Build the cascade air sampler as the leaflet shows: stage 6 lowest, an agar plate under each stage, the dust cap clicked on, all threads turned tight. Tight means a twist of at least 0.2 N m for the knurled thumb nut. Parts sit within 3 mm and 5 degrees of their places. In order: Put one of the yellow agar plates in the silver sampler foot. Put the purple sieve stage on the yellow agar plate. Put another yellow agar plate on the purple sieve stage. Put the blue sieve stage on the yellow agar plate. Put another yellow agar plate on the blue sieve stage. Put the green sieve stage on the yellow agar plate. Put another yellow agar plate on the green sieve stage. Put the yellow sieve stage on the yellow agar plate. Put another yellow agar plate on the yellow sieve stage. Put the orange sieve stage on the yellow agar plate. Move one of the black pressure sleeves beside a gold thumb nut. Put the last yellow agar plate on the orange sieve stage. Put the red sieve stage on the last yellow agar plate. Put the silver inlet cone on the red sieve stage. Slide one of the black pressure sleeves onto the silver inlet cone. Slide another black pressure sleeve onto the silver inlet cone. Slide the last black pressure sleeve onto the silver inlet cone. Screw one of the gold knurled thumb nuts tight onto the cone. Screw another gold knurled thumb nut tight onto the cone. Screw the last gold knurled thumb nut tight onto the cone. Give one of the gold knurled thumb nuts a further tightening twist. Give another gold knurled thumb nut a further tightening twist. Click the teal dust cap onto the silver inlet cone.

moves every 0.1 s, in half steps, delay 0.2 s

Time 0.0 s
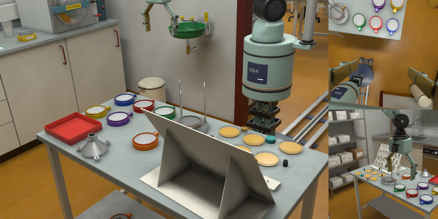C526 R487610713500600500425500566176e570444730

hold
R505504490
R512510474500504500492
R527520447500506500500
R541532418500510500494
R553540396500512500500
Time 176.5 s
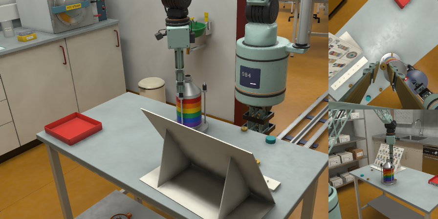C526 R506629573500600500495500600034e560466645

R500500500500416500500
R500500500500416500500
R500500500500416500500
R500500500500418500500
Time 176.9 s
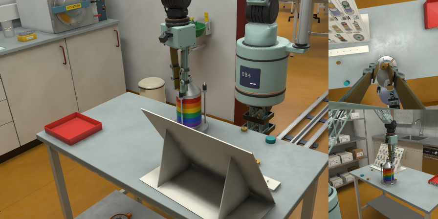C526 R506629573500600499439500579034e560466645

R500500500500418500500
R500500500500416500500
R500500500501416502500
R500500500501416502500
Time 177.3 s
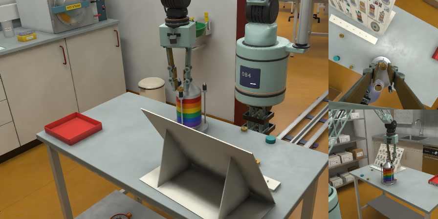C526 R506629573500600499405500531034e560467645

R500500500500416500500
R500500500500416500500
R500500500500416500500
R500500500500416500500
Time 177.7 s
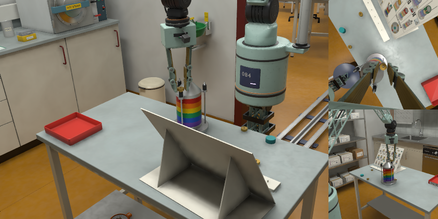C526 R506629573500600500404500471034e560467644

R498500501500416500500
R500500500500416500500
R500500500500416500500
R500500500500416500500
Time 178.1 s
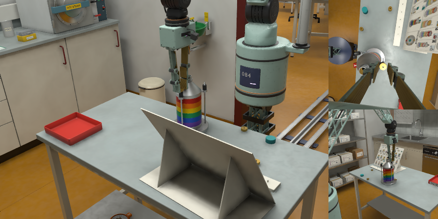C526 R506629574500600500438500422034e560467644

R500500500500418500500
R500500500500416500500
R500500500500416500500
R500500500500416500500
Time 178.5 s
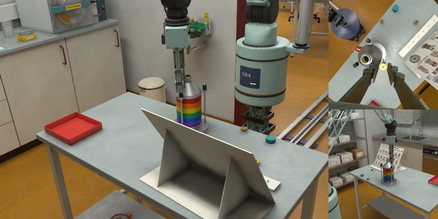C526 R506629573500600500493500400034e560467644

R500500500500418500500
R500500500500416500482
R500500500500436500500
R500500500500470500500
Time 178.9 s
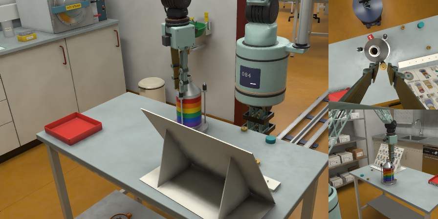C526 R506629574500600500551500414034e560467644

hold
hold
hold
hold
